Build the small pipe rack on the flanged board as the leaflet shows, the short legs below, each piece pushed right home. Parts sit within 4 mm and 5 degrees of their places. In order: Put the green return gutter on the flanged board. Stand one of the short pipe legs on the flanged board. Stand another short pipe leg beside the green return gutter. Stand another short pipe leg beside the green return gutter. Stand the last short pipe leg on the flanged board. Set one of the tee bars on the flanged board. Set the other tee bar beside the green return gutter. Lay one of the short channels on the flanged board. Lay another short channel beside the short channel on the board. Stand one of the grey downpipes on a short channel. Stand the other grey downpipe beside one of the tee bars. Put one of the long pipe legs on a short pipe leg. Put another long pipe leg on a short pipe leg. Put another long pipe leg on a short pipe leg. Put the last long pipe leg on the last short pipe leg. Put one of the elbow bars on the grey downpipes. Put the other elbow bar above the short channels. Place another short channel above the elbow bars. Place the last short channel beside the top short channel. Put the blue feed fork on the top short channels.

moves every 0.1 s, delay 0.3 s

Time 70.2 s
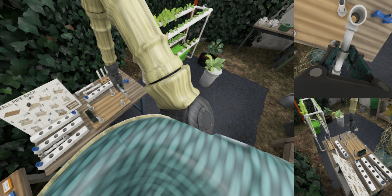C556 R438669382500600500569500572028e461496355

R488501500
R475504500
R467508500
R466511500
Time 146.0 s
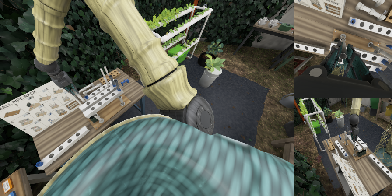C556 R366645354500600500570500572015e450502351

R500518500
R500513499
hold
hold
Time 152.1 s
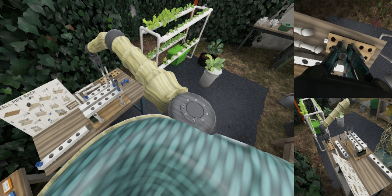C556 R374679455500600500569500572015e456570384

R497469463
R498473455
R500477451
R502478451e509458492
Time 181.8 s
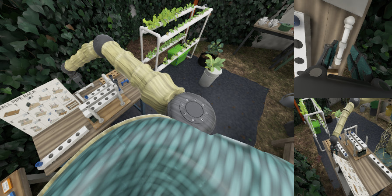C556 R334689409488598512430483569039e443573374

R499511500
R497520501
R496526502
R496527503
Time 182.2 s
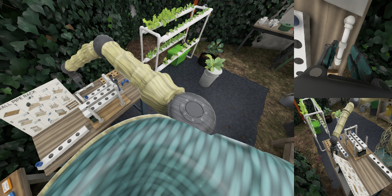C556 R334692410487598512430483569039e442575374

R497523503
R498518502
R499510500
hold
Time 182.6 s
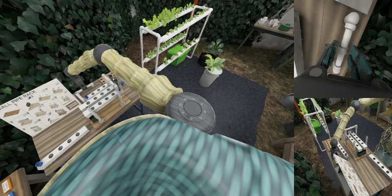C556 R332702411488599512430483569039e439586370

hold
R500499500500500500461
hold
R500500500
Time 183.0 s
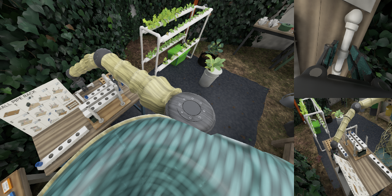C556 R332704411487598512430483569039e438588369

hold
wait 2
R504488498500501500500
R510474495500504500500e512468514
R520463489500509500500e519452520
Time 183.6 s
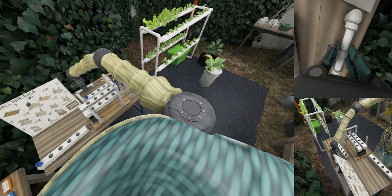C556 R332704411487598512430483569028e438588369

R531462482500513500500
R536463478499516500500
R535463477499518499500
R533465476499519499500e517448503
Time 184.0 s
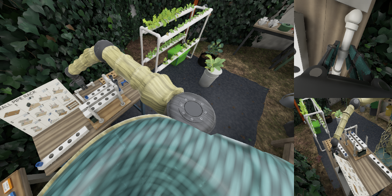C556 R338694408488598514437482575030e445569376

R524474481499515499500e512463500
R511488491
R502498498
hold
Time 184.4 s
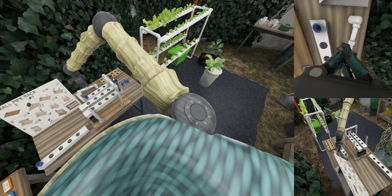C556 R354677398491598517460481590000e452546378

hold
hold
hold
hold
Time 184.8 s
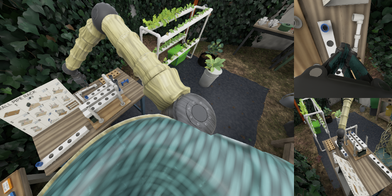C556 R355677397493598516461482590000e453545378

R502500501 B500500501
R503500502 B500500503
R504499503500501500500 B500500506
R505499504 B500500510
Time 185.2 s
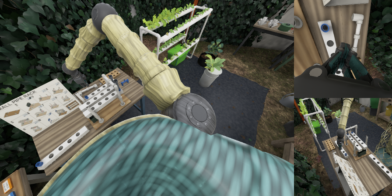C556 R355677397493598516461483590000e453545378

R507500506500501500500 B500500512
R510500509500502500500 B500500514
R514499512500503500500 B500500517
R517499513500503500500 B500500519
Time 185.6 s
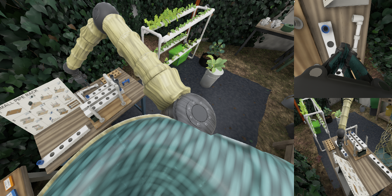C556 R357677399493598516462483591000e455545379

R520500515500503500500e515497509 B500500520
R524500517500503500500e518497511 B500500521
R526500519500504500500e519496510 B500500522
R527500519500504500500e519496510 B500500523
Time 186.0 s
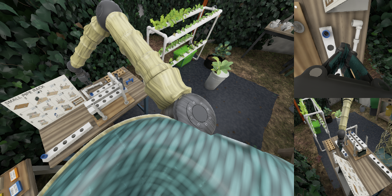C556 R363677404493598516466483592000e459543382

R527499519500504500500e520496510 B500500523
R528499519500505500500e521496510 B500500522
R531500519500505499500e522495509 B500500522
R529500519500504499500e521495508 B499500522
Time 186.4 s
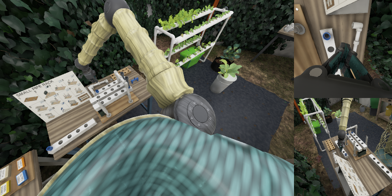C556 R375677413494598517471482594000e467541386

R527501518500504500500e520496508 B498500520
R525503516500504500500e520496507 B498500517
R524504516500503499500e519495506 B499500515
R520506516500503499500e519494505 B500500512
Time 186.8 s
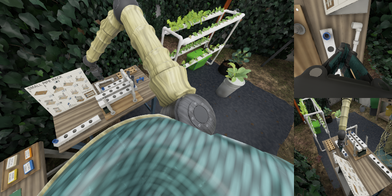C556 R387676422495598517478482596000e476540391

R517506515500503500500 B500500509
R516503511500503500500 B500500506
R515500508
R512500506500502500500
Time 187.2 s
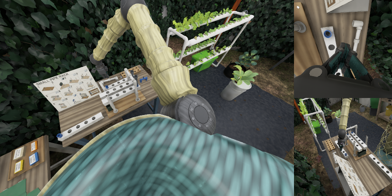C556 R396677429496598518483482597000e482540395

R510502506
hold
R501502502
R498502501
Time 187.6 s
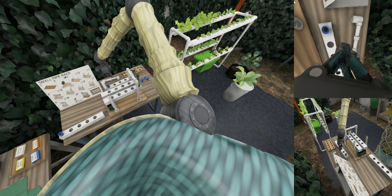C556 R403677432496598518486482597000e486539396

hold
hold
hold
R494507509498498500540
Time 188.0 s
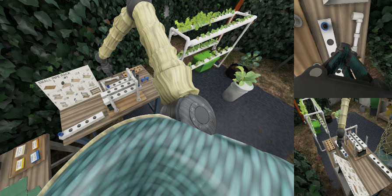C556 R403677432497598518486482597000e487539396

R487512518496495499540
R480518526494491498540
R476521532493489498520
R476522534492489498500
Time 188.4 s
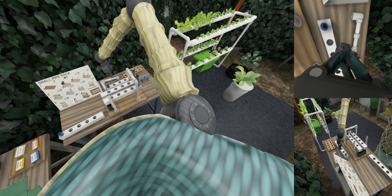C556 R401679436497599515482485597027e486544398

R477522532493489498500e483546500
R481522525495491498500e483538496
R487522517498495499500
R493518510500498500500
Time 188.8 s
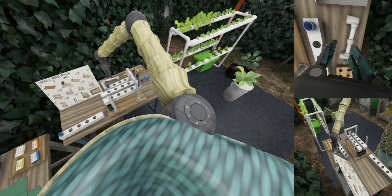C556 R391687449499600502466497594047e478566398

R496513503
R498507502
R499505501
R499504501
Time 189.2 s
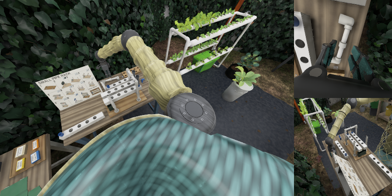C556 R388695454500600499462500592047e472578396

hold
hold
hold
hold
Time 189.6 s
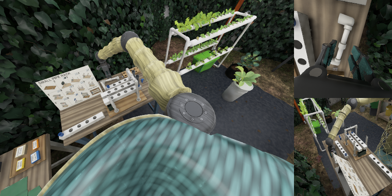C556 R388696454500600500462500592047e471578396

hold
R498504503
hold
R498504502
hold
R499502501
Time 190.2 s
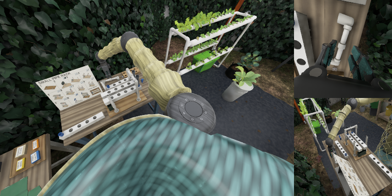C556 R388696454500600500462500592047e471579395

hold
R500507501
R501517499499501499500
R501525499
R500526500
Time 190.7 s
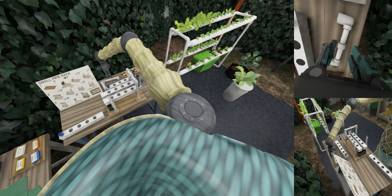C556 R388696454500600500462500592047e471580395

R500525501e504509501
R499522502e504509501
R499518502
hold
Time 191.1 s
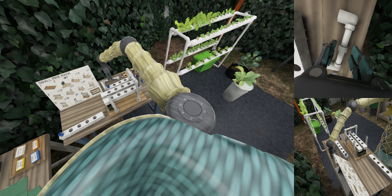C556 R389706453500600499462501593047e469587394

hold
R499501501501500500460
R499502501500500500460
R499503501500500500460
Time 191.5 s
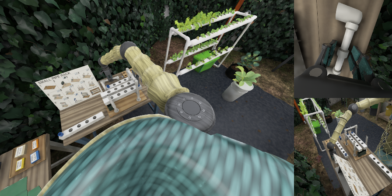C556 R389710454500600499463501593047e468590393

R499503501500500500472
hold
hold
R498503502
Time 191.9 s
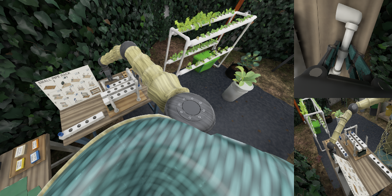C556 R389710453500600500463500593028e468590393

hold
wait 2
R500490501
R501475499501501500500
R505461494504504501500
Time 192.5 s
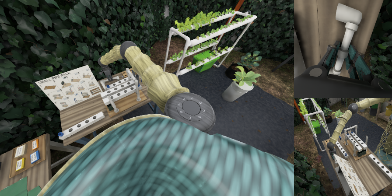C556 R389710454500600500463500593028e468590393

R511456487506506502500e535434515
R514456482508509503500e536431511
R515461479510510503500e530432504
R515465477512511502500e518431495
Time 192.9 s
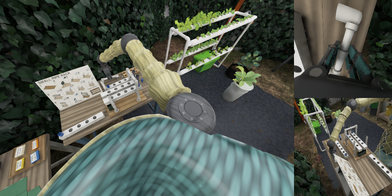C556 R391695450498600506467494594028e476571398

R514468476512512502500
R512470477513513501500
R512473478513513500500
R511475479513512500500e482447472
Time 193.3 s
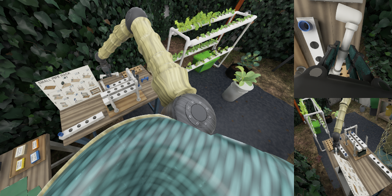C556 R397680441496597522482478596028e482543396

R510476479513512500500e480453470
R509477480513513499500e476459468
R508478480514513498500e475465468
R506479479514513497500
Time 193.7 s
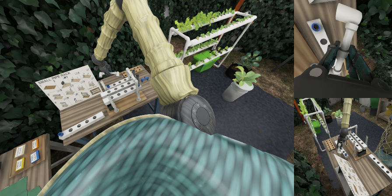C556 R403668432500591541500459591028e474522385

R506480479514513497500
R506480479513513496500
R506481479513512495500
R504481479513512495500e474486468
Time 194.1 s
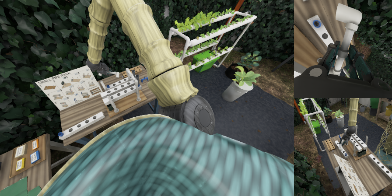C556 R407658422511581558515441580028e462511372

R503482478513513495500e474490469
R503482477513513494500e473492468
R502482477513513493500e473494467
R501483477512513493500e474497468
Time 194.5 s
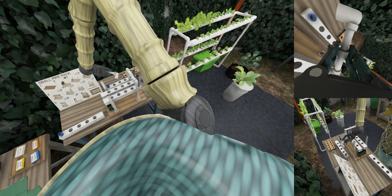C556 R411648412527568569524426563028e450506359

R501483476512513492500e475499470
R501484476511513491500
R501484476511513491500
R501485475511513491500
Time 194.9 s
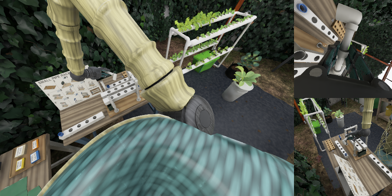C556 R413638401548549573527413541028e439506346

R501485474510512490500
R500486473510512490500e479510475
R501487473510513490500
R502491472509513489500
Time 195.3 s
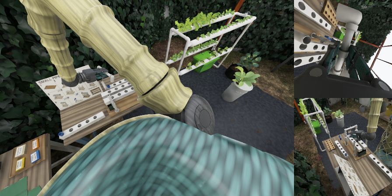C555 R416631390567529569520404522028e433509336

R501496471507513489500
R497508474506511491500e475529482
R495520479505508493500e477533489
R496523488503504495500e482528492
